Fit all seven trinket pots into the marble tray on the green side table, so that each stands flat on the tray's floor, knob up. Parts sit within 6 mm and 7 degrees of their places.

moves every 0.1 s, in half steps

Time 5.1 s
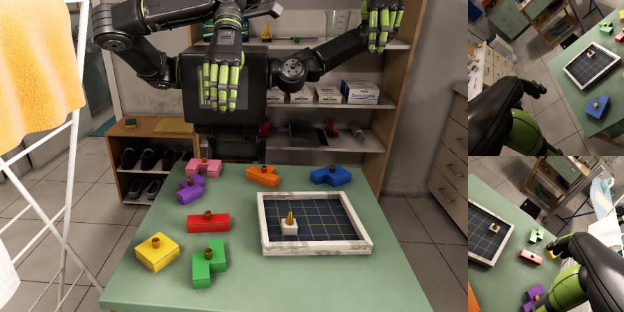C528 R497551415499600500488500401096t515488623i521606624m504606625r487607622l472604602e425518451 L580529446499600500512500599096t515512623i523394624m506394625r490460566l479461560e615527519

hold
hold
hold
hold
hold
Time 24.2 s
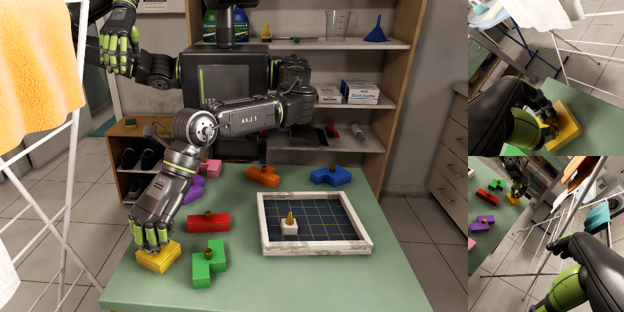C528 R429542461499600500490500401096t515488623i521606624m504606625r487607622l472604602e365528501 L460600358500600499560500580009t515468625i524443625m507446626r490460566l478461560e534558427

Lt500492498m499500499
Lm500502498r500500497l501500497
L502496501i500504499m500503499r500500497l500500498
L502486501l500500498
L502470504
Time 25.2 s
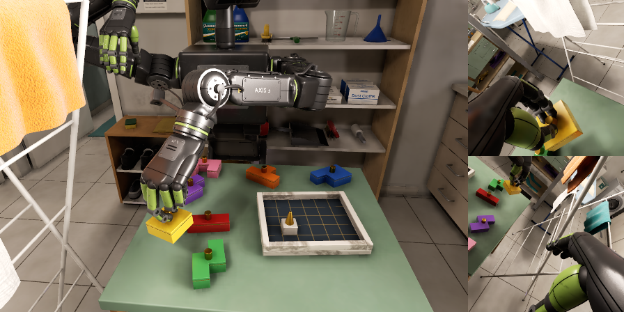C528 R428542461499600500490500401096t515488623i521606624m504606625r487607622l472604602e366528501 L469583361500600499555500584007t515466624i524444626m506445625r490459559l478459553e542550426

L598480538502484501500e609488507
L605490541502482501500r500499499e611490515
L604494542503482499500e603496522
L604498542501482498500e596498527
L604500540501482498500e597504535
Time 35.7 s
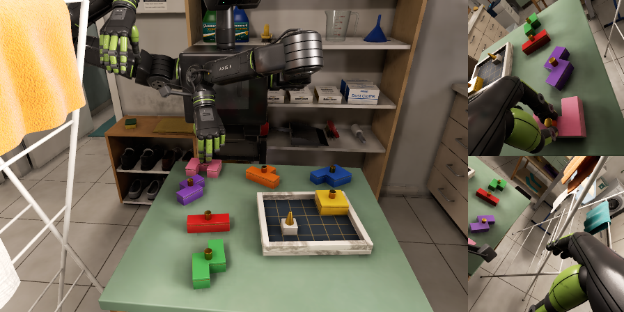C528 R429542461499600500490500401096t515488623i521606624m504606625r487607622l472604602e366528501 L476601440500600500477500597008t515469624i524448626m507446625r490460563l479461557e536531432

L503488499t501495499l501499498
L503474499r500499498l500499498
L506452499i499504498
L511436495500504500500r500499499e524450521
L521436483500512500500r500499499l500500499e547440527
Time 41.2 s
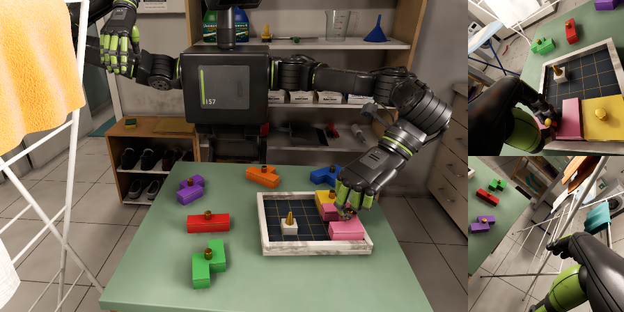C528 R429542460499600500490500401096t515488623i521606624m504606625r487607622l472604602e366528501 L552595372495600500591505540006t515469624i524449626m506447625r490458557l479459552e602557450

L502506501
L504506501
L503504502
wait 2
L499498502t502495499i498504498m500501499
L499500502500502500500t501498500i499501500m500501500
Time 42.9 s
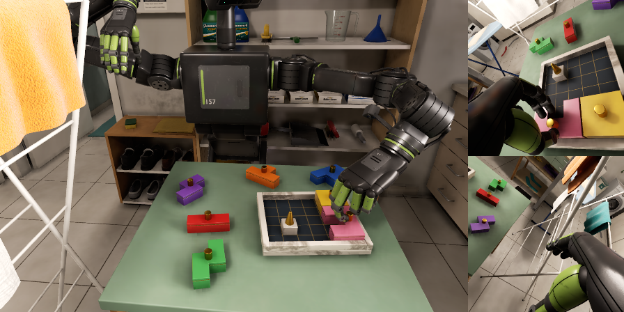C528 R429542460499600500490500401096t515488623i521606624m504606625r487607622l472604602e366528501 L553595372494600500592505539021t515472624i524436625m506436625r490459563l479462557e602557449

L501454523t500504500i500495500m501495500r500500502
L506460548499500497500r500500502
L508474573l500499501
L511488590499500497500r500501501e552496572
L513498598r500501501e551498578
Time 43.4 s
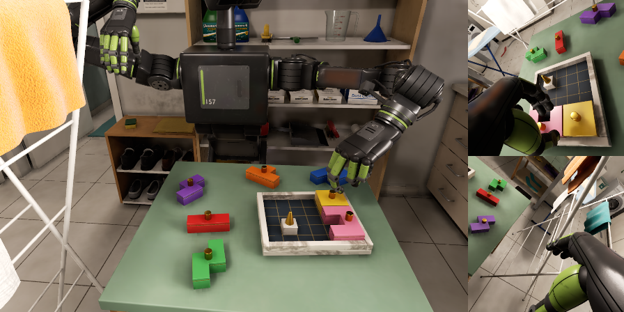C528 R429542461499600500490500401096t515488623i521606624m504606625r487607622l472604602e366528501 L555587387496600499592504539029t515475624i524431625m507431625r490459565l478461559e611554461

L512504603501500498500
L512506603502500497500
L513508601502500497500
L511512597502500497500
L508518583
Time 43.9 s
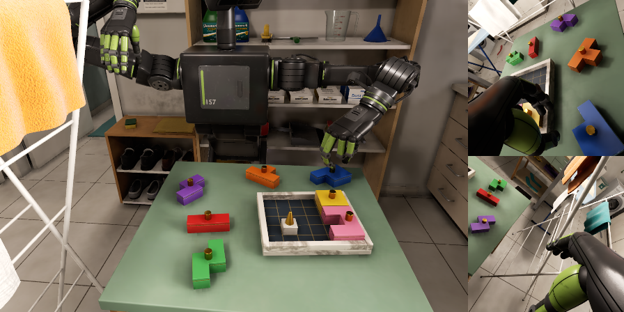C528 R429541461499600500490500401096t515488623i521606624m504606625r487607622l472604602e366528501 L559589412499600499592501539030t515475624i524431625m507431625r490460566l478461559e622557483

L508524566501500498500
L504524539
L500520517
L499512504
hold
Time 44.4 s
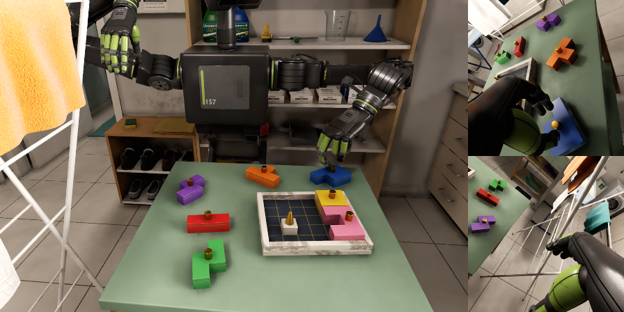C528 R429541461499600500490500401096t515488623i521606624m504606625r487607622l472604602e366528501 L560595424500600500592501539030t515475624i524431625m507431625r490460566l478461559e624559493

hold
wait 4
L499500497
hold
hold
hold
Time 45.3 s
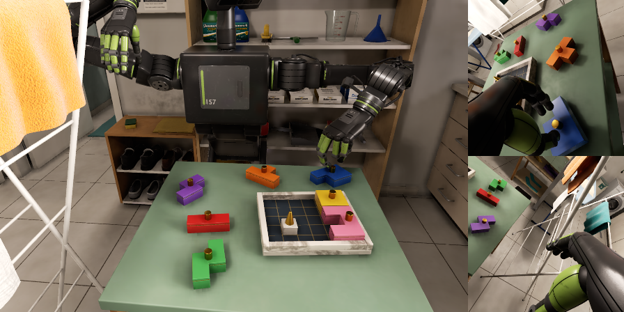C528 R429541461499600500490500401096t515488623i521606624m504606625r487607622l472604602e366528501 L560596424500600500592500539030t515475624i524431625m507431625r490460566l478461559e624559493

L498502499t500499500i500499500
L498508499t501494499i499501500m499502500r500500498l501500499
L498518499t500496500i500503500m500504500r500500501l501500500
L500522500t500496500r500500501
L500520500i500503501m500504501r500500501
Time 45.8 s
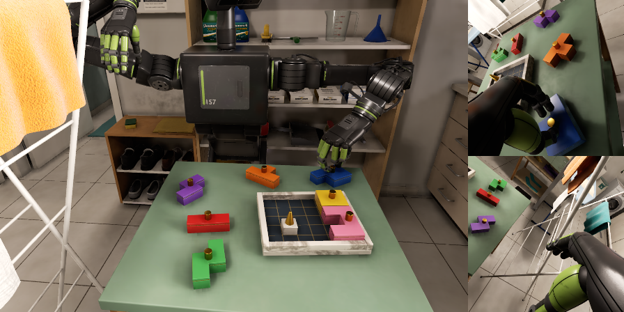C528 R429541461499600500490500401096t515488623i521606624m504606625r487607622l472604602e366528501 L560600424500600500592500539022t515471624i524433625m507434625r490460566l479461559e624559493

L498512499t500497500i500503500m500504500
L498504499i500504500m500505500
Lt500497500i500505500m500506500
L500500500t500502500i500504500m500505500
Li500505500m500505500
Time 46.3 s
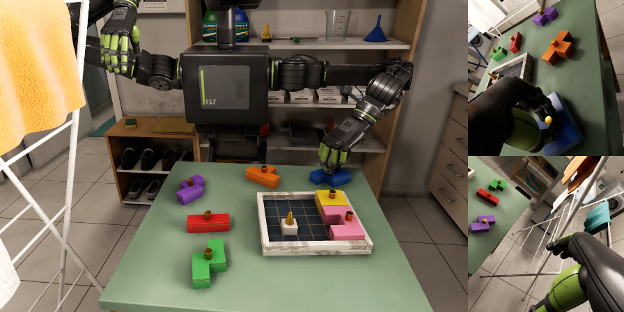C528 R429541461499600500490500401096t515488623i521606624m504606625r487607622l472604602e366528501 L560601424500600500592500539014t515469624i524439625m507442625r490460566l479461559e624559494

Li500505500m500505500
Li500505500m500505500
Li500505500m500506500
Li500505500m500499500
Li500505500
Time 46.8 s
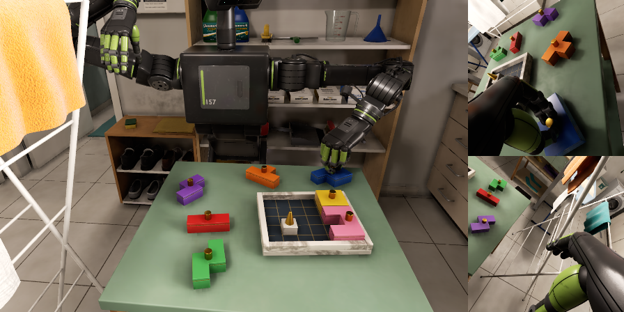C528 R429541461499600500490500401096t515488623i521606624m504606625r487607622l472604602e366528501 L560601424499600500592501539010t515472624i524446626m507447626r490460566l479461559e624559494

Lt500495499i499501499m500502499r500500499
L498496499r500500497l500500498
L498488499t500494499i499500499m500505499
L498474499i500502499r500500497l500500497
L497454498r500499497
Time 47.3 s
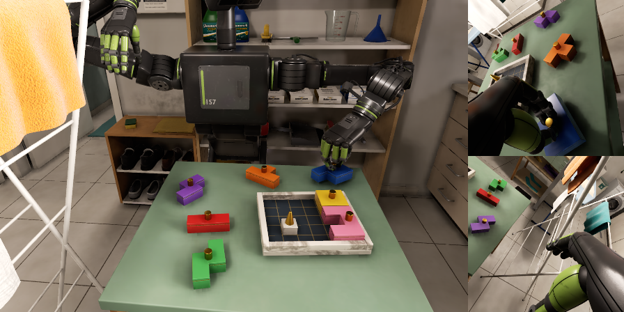C528 R429541461499600500490500401096t515488623i521606624m504606625r487607622l472604602e366528501 L560597424499600500592501539008t515470624i524446625m507448626r490460563l479461557e624559493

L493436493500502500500l500499498
L482436483501508498500t501494499i499503499m499504498r500499498l500499498
L469444467501514498500t501493499r500499498
L452460446500520500500t501492498i499504499m499505498r500499498l500499498e474478414
L441474430498526499500r500499498
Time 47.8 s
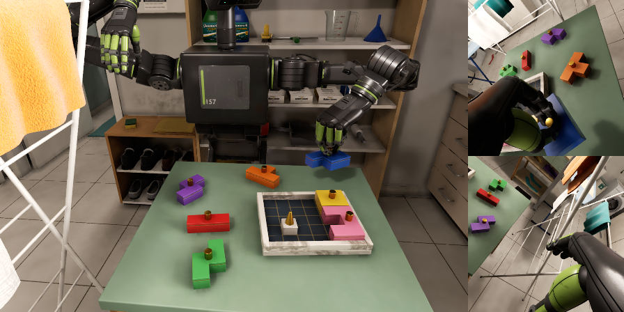C528 R429541461499600500490500401096t515488623i521606624m504606625r487607622l472604602e366528501 L554584417500600500595500530007t515470624i524446625m506449625r490458560l478459554e621556479

L434486423498530499500r500499498l500500498
L432496422500530500500t500493498m500504498
L434500423498530499500
L438504428498528499500
L449512443497522501500e442496436
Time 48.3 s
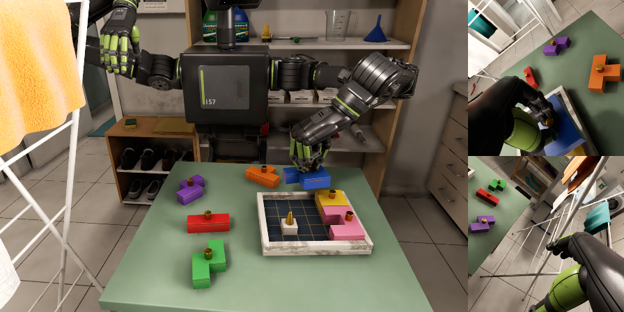C528 R429542460499600500490500401096t515488623i521606624m504606625r487607622l472604602e366528501 L534583394501600500600499500007t515470624i524447625m507449625r490457558l478459552e604552451

L466522462497514501500e461500461
L484526481
L495522497500502500500
L503512502
hold
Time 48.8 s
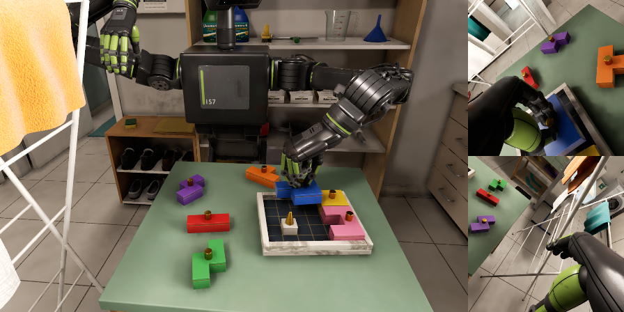C528 R429542461499600500490500401096t515488623i521606624m504606625r487607622l472604602e366528501 L531589390501600499600499495007t515470624i524447625m507449625r490457558l478459552e598554446

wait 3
L501496503
hold
L499496504
hold
L501496503
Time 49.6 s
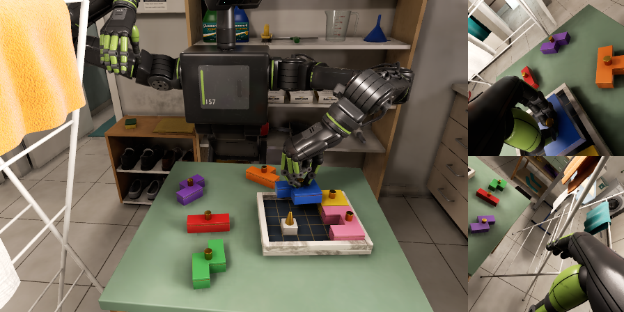C528 R429542461499600500490500401096t515488623i521606624m504606625r487607622l472604602e366528501 L531589390501600499600499495007t515470624i524447625m507449625r490457558l478459552e598554446

hold
hold
L502498501502504501500t499492498i499502499
L500500500503508502500
L499500502505508503500
L499500502503508502500
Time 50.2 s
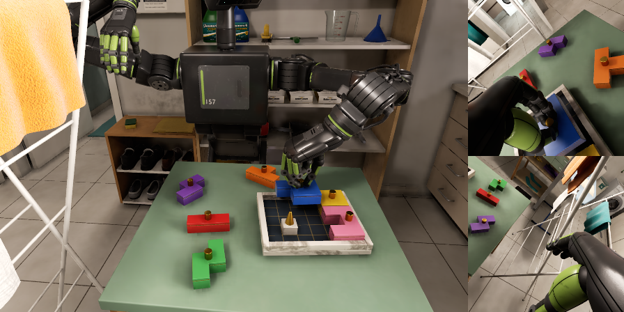C528 R429542460499600500490500401096t515488623i521606624m504606625r487607622l472604602e366528501 L531589390499600502600501490007t515469624i523446625m507449625r490457558l478459552e597554445

L502504501502506501500
L499508502
L501508503
L501506503
L501506503
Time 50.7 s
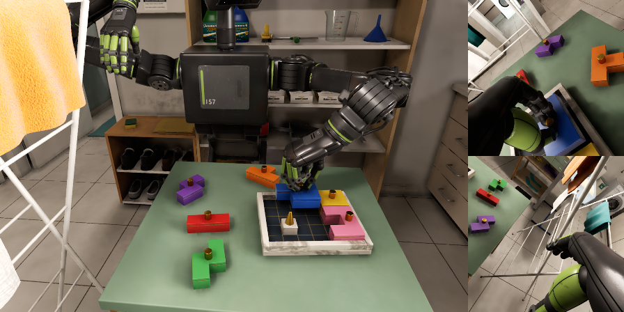C528 R429542461499600500490500401096t515488623i521606624m504606625r487607622l472604602e366528501 L531592390499600502599501488007t515469624i523446625m507449625r490457558l478459552e597555444

L499506502
L499506502
L501508503
L501508503
L502506501
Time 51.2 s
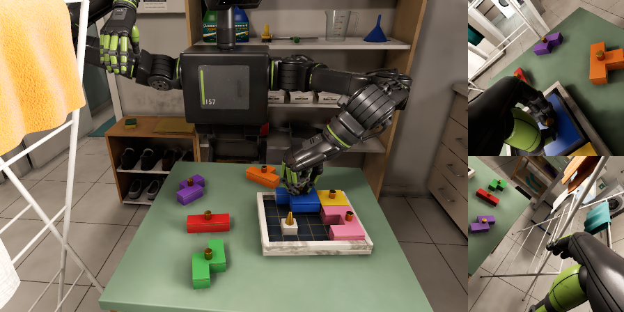C528 R429542461499600500490500401096t515488623i521606624m504606625r487607622l472604602e366528501 L531594391499600502599501488007t515469624i523446625m507449625r490457558l478459552e597557445

L500506500
L499506502
L501506506
L504506508m499505497
L507504507
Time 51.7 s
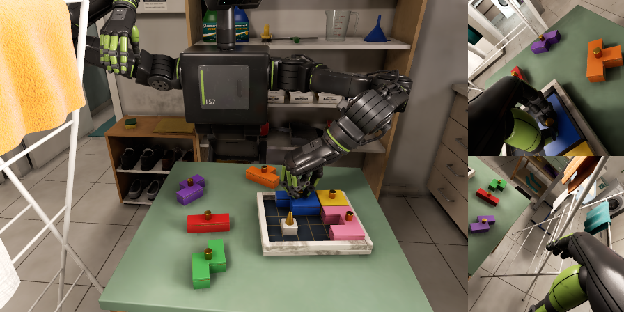C528 R429542461499600500490500401096t515488623i521606624m504606625r487607622l472604602e366528501 L532597391499600502599501488007t515469624i523446625m506449625r490457558l478459552e598558445

L505502506
L504500505
hold
hold
L499498502
hold
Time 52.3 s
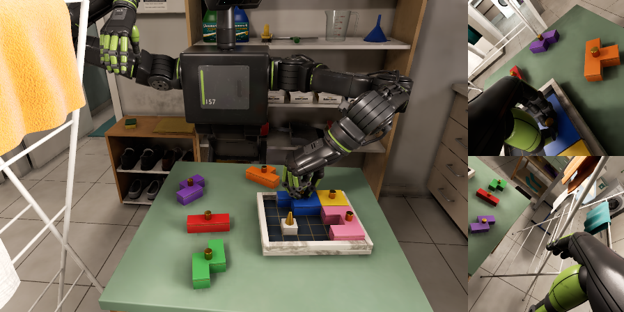C528 R429542461499600500490500401096t515488623i521606624m504606625r487607622l472604602e366528501 L532597392499600502599501488007t515469624i523446625m506450625r490457558l478459552e598558446

hold
L501500503500498500500t499496499i500501500m500502499
L501500503500496500500t501500500i500500501m500501500
Lt500502500i500498500m500498500
Lt500504500i500496500m500496500
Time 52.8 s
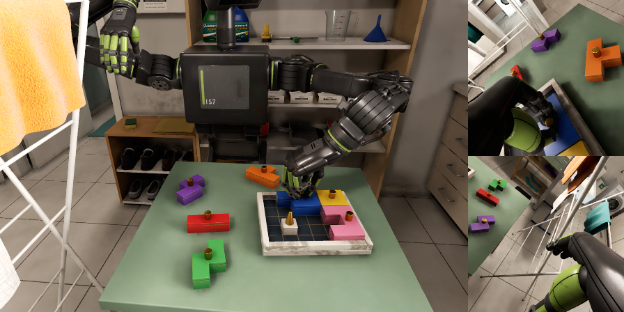C528 R429542461499600500490500401096t515488623i521606624m504606625r487607622l472604602e366528501 L532597392499600502600501490009t515471624i523445626m506448625r490457558l478459552e599558446

Lt500505500i500490500m500488500r500500502l500500502
Lt500505500i500492500m500486500
Lt500505500m500491500r500503504l501501505
Lm500497500r500502504
L500490500r500500503l500500503
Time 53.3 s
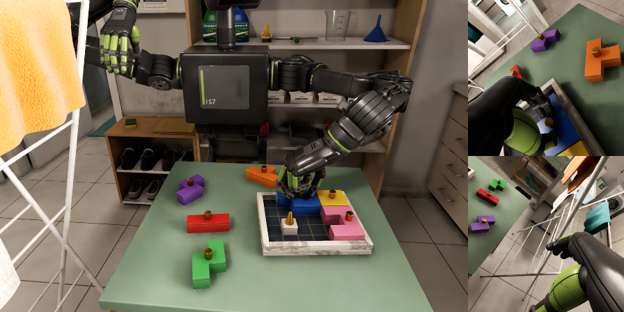C528 R429542461499600500490500401096t515488623i521606624m504606625r487607622l472604602e366528501 L532597392499600502600501490025t515476624i523436626m506435625r490460562l479460557e599558446

L500478500t500502501m500501500r500499503l500500502
L493460500t500497501r500500502e493480495
L482452498500498500500t500499500i500494500m500495500e488470492
L458458491498496499500r500501501l500501501e475478480
L432474482498494499500r500501501e458488466
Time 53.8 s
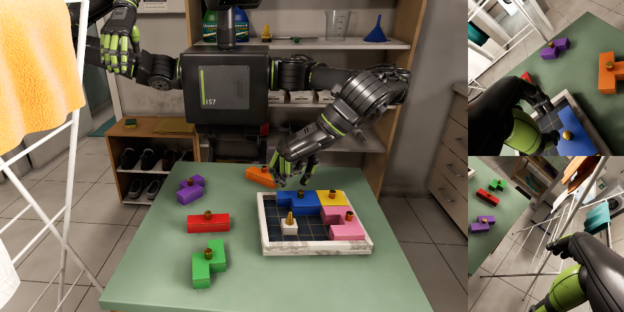C528 R429541461499600500490500401096t515488623i521606624m504606625r487607622l472604602e366528501 L526588390499600502600501492029t515476624i523431626m506431625r490460565l478461559e596553444

L414490477500492500500e447490461
L405498476500492500500e441492462
L402502477498492499500l501500500e436494463
L402504477497490501500e433492466
L405508476497490501500
